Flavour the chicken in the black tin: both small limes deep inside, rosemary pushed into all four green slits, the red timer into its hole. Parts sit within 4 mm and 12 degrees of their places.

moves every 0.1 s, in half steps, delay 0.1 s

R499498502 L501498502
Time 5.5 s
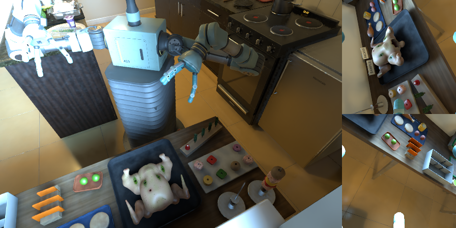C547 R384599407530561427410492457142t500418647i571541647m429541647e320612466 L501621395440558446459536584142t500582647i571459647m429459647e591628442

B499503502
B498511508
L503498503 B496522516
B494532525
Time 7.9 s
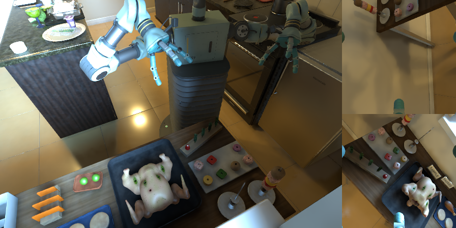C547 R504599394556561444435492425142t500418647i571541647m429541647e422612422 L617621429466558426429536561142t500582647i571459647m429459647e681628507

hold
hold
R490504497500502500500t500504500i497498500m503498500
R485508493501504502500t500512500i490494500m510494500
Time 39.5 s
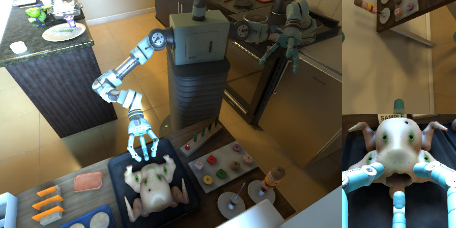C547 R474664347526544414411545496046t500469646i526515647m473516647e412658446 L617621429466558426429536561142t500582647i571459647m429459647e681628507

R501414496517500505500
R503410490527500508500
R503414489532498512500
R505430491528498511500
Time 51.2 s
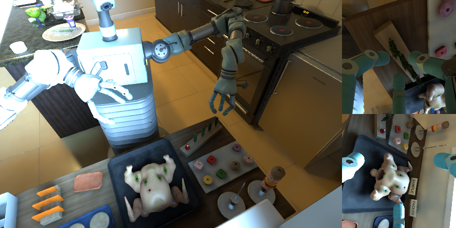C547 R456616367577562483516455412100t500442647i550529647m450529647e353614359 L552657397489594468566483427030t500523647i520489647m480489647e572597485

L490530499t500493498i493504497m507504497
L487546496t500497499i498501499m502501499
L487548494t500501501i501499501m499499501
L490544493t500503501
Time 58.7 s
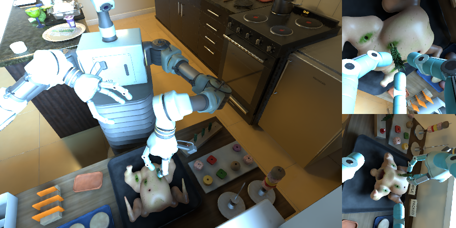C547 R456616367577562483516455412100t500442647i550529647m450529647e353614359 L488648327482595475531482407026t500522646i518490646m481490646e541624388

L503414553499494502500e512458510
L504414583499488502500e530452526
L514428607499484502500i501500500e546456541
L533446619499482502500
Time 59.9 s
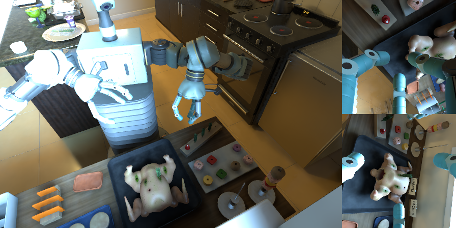C547 R456616367577562483516455412100t500442647i550529647m450529647e353614359 L516637371485594470552482417029t500523646i520489647m480489646e569619422

L603544581501480502500e543526657
L600550578501480502500e531506668
L595556572500482500500e521476680
L575560556500486500500e505456656
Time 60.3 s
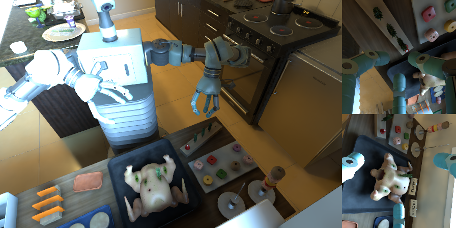C547 R457617367577562483516455412100t500442647i550529647m450529647e353615359 L534645385488594468562483424029t500523646i520489647m480489646e578623449

L547564533500492500500e498462606
L519554512e495478551
L504534501
hold
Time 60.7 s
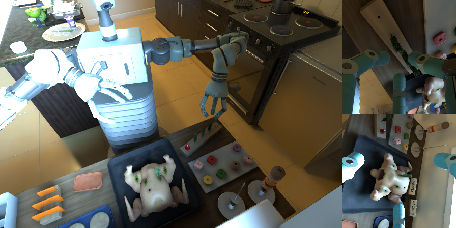C547 R456616367577562483516455412100t500442647i550529647m450529647e353614359 L542656390489594468566483427029t500523646i520489647m480489646e578617471

hold
L499496504
hold
L498498501
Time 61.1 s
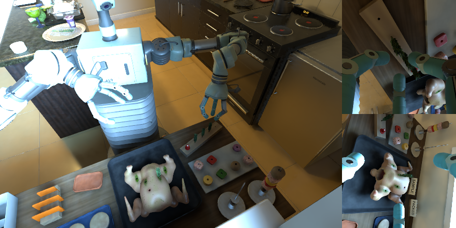C547 R456617367577562483516455412100t500442647i550529647m450529647e353614359 L542657390489594468566483427029t500523646i520489647m480489646e578616471

L497514497t500497499i495502498m504502498
L496530493500498500500t500499500i498501500m502501500
L496544493t500498499i497502499m503501499
L497546491t500495498i494504497m506503497
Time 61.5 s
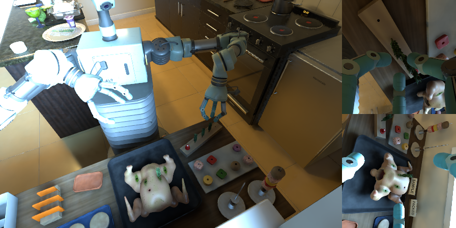C547 R456616367577562483516455412100t500442647i550529647m450529647e353614359 L542660389489594468566483427025t500521646i517490646m482490646e578616471

L496544493t500500501i499500500m501500500
L494536492t500498500i497502499m503502499
L495522496t500503501i504498502m496497502
Lt500502501m497498502
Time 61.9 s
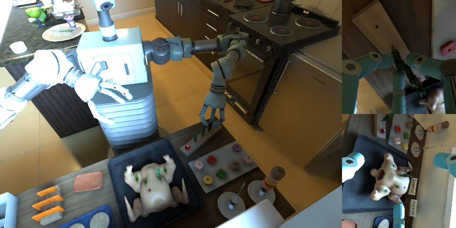C547 R456616367577562483516455412100t500442647i550529647m450529647e353614359 L542668388489594468567483427019t500519646i514492645m485491645e578618470

L498500501
Li502499501
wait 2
Lt500495500i496502500m504503500
hold
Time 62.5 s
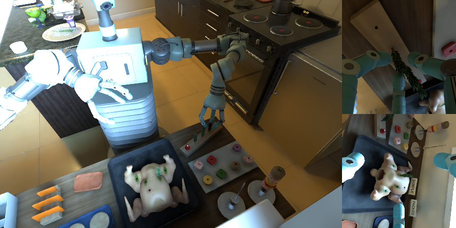C547 R456616367577562483516455412100t500442647i550529647m450529647e353614359 L541669387489594468567483427026t500521647i518490647m482489647e578618470

Lt500495500i495502500m504503500
Lt500495500i495502500m505502500
Lt500495500i496502500m505502500
Lt500495500i496503500m505502500
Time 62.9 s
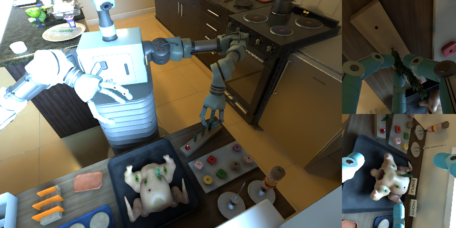C547 R456616367577562483516455412100t500442647i550529647m450529647e353614359 L541669387489594468567483427013t500514647i513492647m487493647e578618470

Lt500498499i498502499m502501499
Lt500496497i494504496m506504496
Lt500492495i490506493m510506493
Lt500491495i489506493m511507493
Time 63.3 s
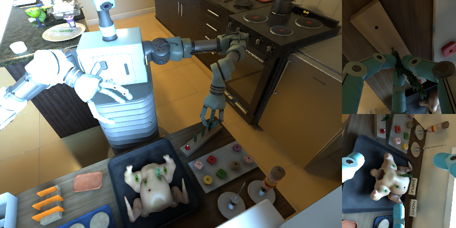C547 R456616367577562483516455412100t500442647i550529647m450529647e353614359 L541669388489594468567483427010t500513646i511493646m489493647e578618470

L498484501t500492496i490506494m510506494
L498460501
L479440502498502499500
L449432503498506499500
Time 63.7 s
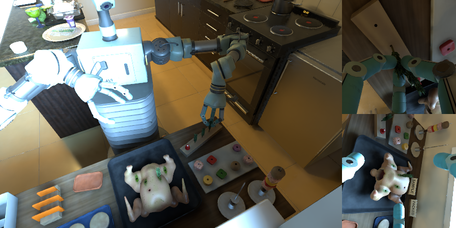C547 R457616367577562483516455412100t500442647i550529647m450529647e353614359 L541665387489594468567483427008t500512646i511494646m489494646e578618470

L417436498500512500500e500544410
L395442487501514498500
L385450474501516498500
L384456457501516498500
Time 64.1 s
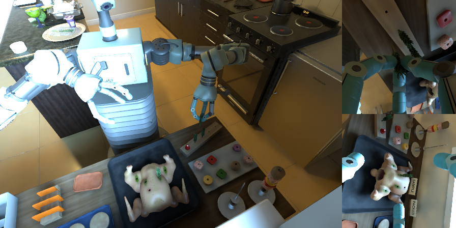C547 R456617367577562483516455412100t500442647i550529647m450529647e353615359 L528655386488594468562482423008t500512646i511494646m489494646e578623457

L388464443502516499500
L393472431502514499500
L398478422501512498500
L402482414501510498500
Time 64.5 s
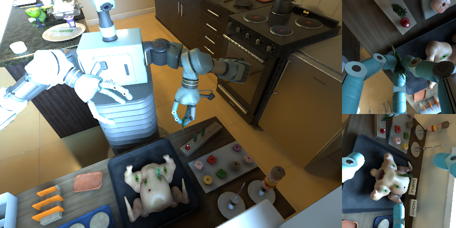C547 R456616367577562483516455412100t500442647i550529647m450529647e353614359 L509649376486594470554483418008t500512646i511494646m489494646e571627427

L406484409500512500500
L407486407500514500500
L409488406499518498500
L409488406499518498500
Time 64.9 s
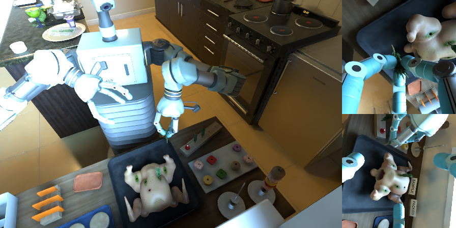C547 R456616367577562483516455412100t500442647i550529647m450529647e353614359 L493647360484595472548483414008t500512646i511494646m489494646e559625405

L412488405499518498500
L412488405499518498500
L414492403499518498500
L414498403499516498500
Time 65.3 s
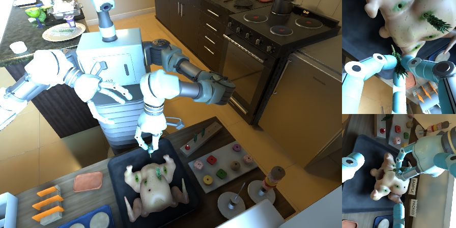C547 R456616367577562483516455412100t500442647i550529647m450529647e353614359 L478646343483595475538483409008t500512646i511494646m489494646e544621390

L428510420500514500500e415504448
L452530446
L476536474
L494526492
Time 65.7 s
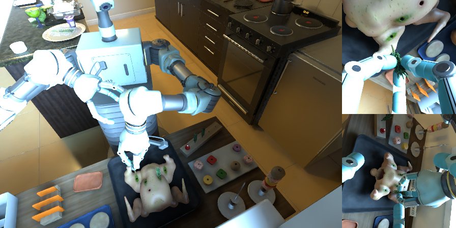C547 R456616367577562483516455412100t500442647i550529647m450529647e353614359 L466649329481595477531483406008t500512646i511494646m489494646e530620381

L500510500498500499500
hold
hold
hold
L502502501501500498500
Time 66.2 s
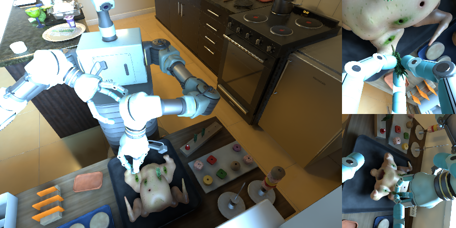C547 R456616367577562483516455412100t500442647i550529647m450529647e353614359 L466651329482595476530482406009t500512646i511494646m489494646e529623381

L504508501501500496500
L504512501
L502512501
L499514502
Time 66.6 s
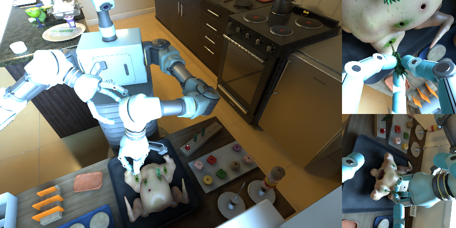C547 R456616367577562483516455412100t500442647i550529647m450529647e353614359 L467653328483596477530482406009t500512646i511494646m489494646e529623380

L499516502
L499518502
L501520502
L501518502
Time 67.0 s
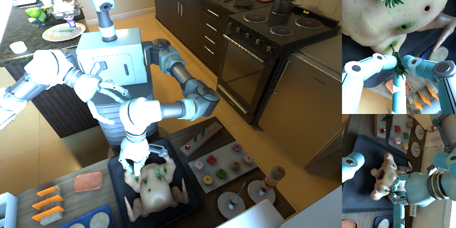C547 R456616367577562483516455412100t500442647i550529647m450529647e353614359 L467656328483596476530482406009t500512646i511494646m489494646e529625381

L499516502
L492512500500500494500
L485510500500500487500
L482512499501498482500m510505495
